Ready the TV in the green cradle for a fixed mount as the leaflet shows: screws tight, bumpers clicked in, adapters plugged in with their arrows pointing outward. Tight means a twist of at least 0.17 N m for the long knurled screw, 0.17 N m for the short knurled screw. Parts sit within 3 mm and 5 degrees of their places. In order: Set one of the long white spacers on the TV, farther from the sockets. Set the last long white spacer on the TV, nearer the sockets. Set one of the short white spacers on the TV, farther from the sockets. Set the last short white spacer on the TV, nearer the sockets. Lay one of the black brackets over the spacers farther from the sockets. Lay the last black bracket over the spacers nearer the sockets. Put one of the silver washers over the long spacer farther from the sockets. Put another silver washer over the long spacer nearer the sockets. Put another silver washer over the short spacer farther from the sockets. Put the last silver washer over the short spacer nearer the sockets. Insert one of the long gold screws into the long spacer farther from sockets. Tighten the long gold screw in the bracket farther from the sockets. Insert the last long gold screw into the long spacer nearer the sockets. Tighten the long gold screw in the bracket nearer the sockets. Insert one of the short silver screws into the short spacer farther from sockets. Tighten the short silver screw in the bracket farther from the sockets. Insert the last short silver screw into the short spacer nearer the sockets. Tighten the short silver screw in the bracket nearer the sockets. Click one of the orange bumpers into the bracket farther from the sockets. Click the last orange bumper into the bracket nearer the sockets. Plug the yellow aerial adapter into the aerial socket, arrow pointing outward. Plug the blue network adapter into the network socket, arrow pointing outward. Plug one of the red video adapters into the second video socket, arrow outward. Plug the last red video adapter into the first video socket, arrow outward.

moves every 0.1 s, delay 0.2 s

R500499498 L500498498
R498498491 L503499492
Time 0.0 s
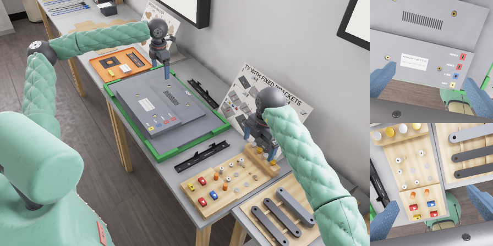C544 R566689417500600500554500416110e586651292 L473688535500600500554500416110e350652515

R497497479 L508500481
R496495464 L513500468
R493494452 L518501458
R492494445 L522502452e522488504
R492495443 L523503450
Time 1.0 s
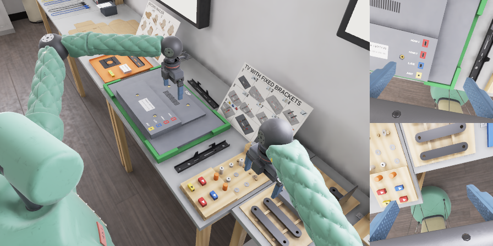C544 R560686373500600500554500416110e582653250 L491692497500600500554500416110e367644517

R492494443 L523503449
R492494446 L522502451e542485499
R492495448 L522503451e544484498
R493495455 L523504450e547486497
R495496468 L522504451e548488495
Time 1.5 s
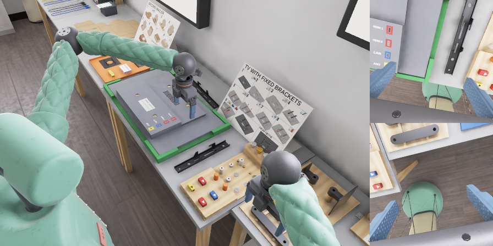C544 R556683346500600500554500416110e574655227 L502694472500600500554500416110e382638518

R497498482 L522504452500501500500e549488493
L523503451e551488491
L522504452e551490489
L522504451e552490487
R498498500 L520503454e550492485
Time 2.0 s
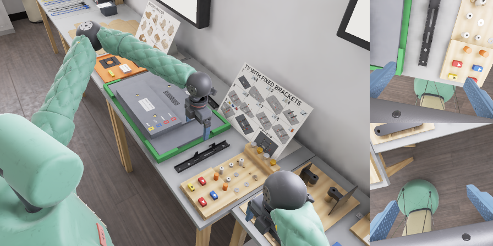C544 R554683334500600500554500416110e566657212 L516697442499600501553501415110e413629512

L519502455e548494484
R498498500 L516502462e541496485
L512502473e530498489
L506500485
hold
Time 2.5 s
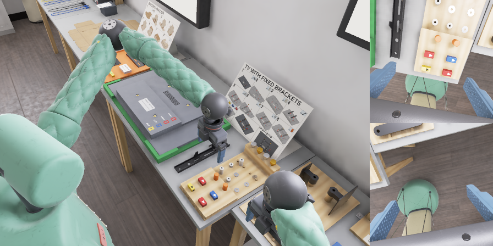C544 R555683334500600500554500416110e566657212 L526699420500600501553501415110e434624504

hold
hold
hold
hold
hold
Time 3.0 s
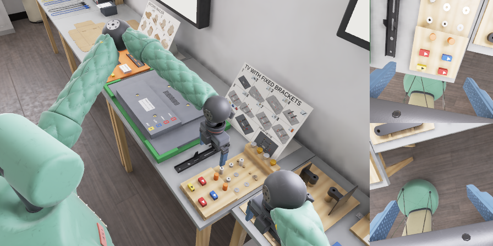C544 R554683334500600500554500416110e567657213 L527699419500600500553500415110e435624504

R498497500 L497498500
hold
hold
hold
L500500501
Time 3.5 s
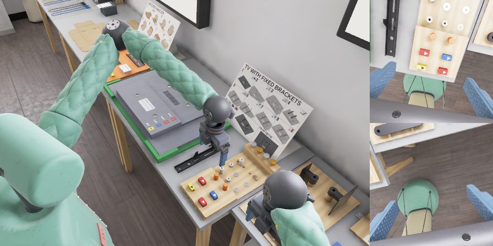C544 R554682334500600500554500416110e566657212 L527699419500600500553500415110e435624504

L503509505
L507520511500500500460
L512533517500500500460
L516541521500500499460e512524504
L518545523500499499460e513526503
L518544522500499499460e513527503
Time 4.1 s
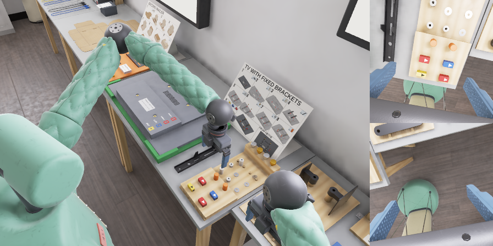C544 R554682334500600500554500416110e566657212 L531710424500600500553500415094e438632505

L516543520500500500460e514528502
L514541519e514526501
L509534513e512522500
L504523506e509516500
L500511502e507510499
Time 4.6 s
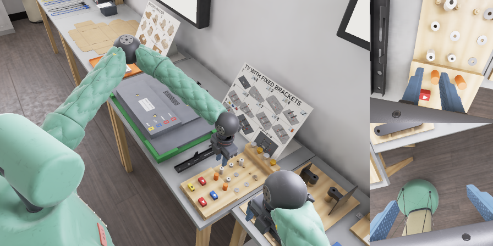C544 R554682334500600500554500416110e566657212 L541734435499600500554500416027e443644507

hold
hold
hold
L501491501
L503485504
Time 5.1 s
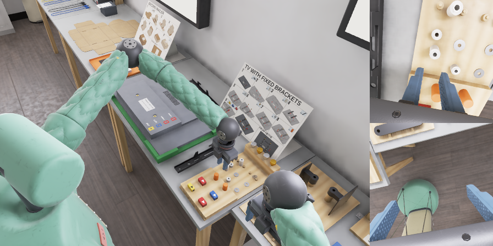C544 R554682334500600500554500416110e566657212 L541739436500600500554500416027e444645507

L510490509
L516499512
L512507509
L505510505
L500506502
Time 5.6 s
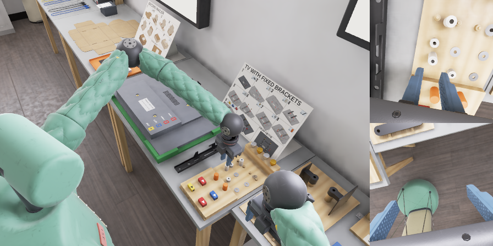C544 R554682334500600500554500416110e566657212 L547736440500600500554500416027e445646506

R497498500 L499501500
Le505500498
hold
hold
L499508500
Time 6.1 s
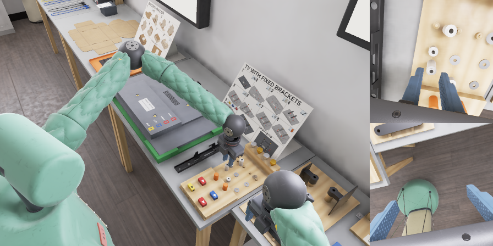C544 R554682334500600500554500416110e566657212 L548739440500600500554500416027e446646506

L499516500
L499518500
L499514500
L498509500
hold
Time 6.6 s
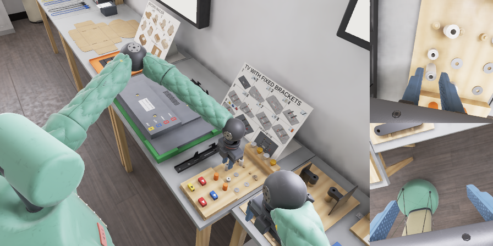C544 R554682334500600500554500416110e566657212 L548744440500600500554500416027e447649506

hold
L499498501500500499483
hold
hold
hold
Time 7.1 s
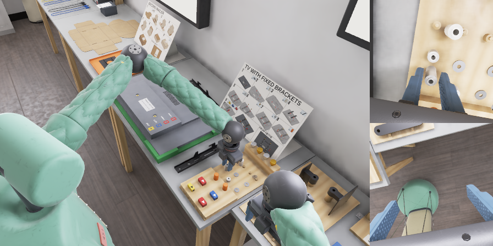C544 R554682334500600500554500416110e566657212 L548747440500600500554500416017e447651506

hold
hold
L498487500e503494497
L498473501
L495461506
L491458515
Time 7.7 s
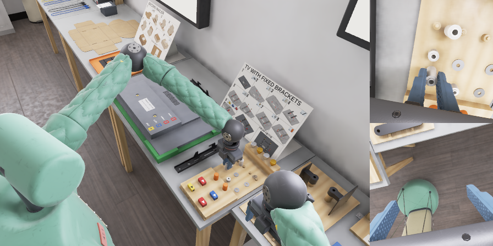C544 R554682334500600500554500416110e566657212 L548742441501600500554500416017e446648506

R498498501 L484470530e476490508
L479484542
L475494549
L474498550e464508513
L475499549e467505510
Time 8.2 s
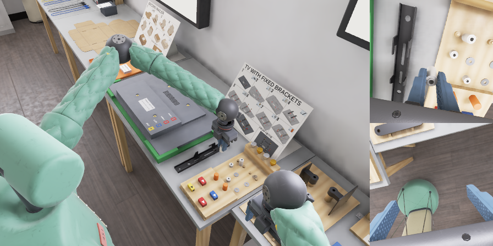C544 R554682334500600500554500416110e566657213 L539729458501600500554500416017e428644512

L476498548
L475499548
L475499549e469509507
L475499549e472506505
L475499548e474507504
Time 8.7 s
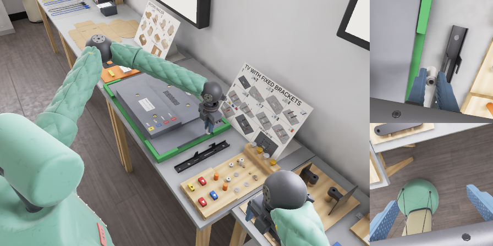C544 R554682334500600500554500416110e566657212 L528729482501600500554500416017e411646517

L475498549e473510504
L475499549e475510503
L475499549e477508502
L475498547e481507501
L475498549e482508501
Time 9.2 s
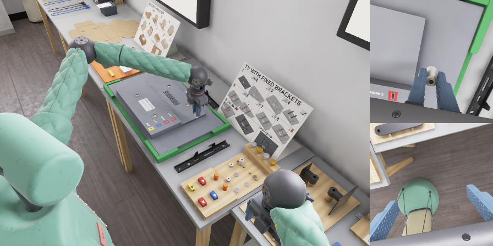C544 R554682334500600500554500416110e566657212 L515729509501600500554499416017e392650520

L476499548e484506500
L476499548e487505500
L476498548e489506500
L476498547e491505500
L475498547e493505500
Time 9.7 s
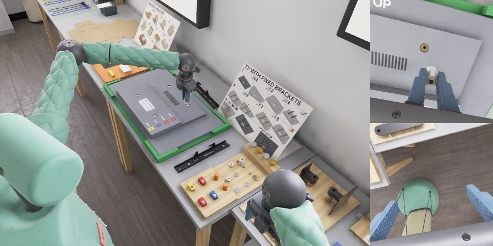C544 R554682334500600500554500416110e566657212 L502729536501600500554499416017e378653520

L476498547e496504500
L476498547
L476498548
L476498547
L477499545e506502501
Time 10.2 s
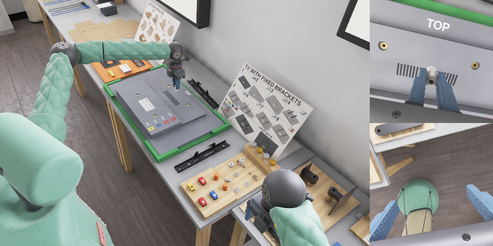C544 R554682334500600500554500416110e566657212 L489729563501600499554499416017e371656520

L478502541e510501502
L486508526
L493513512
L498508503
L499500500
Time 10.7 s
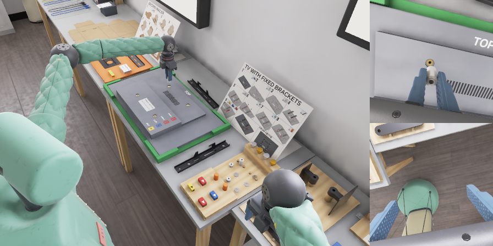C544 R554682334500600500554500416110e566657212 L479732584500600500554499416017e370658520

hold
hold
L500498498
hold
L501498498
L501497497
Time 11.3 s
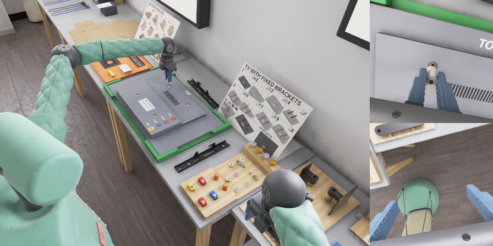C544 R554682334500600500554500416110e566657212 L479734584500600500554500416017e370659520

hold
L500498498
hold
hold
L500504498
L500510498
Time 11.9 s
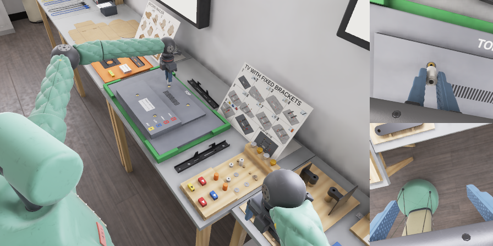C544 R554682334500600500554500416110e566657212 L479734584500600500554500416017e371659520

L499511499
L499506499
L500503499
L500502498
L500501498
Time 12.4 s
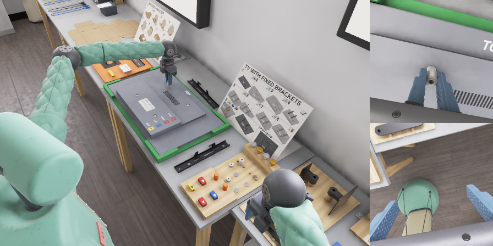C544 R554682334500600500554500416110e566657212 L480739584500600500554500416017e371661521

hold
hold
L499498499
L499498499500500501510
hold
hold
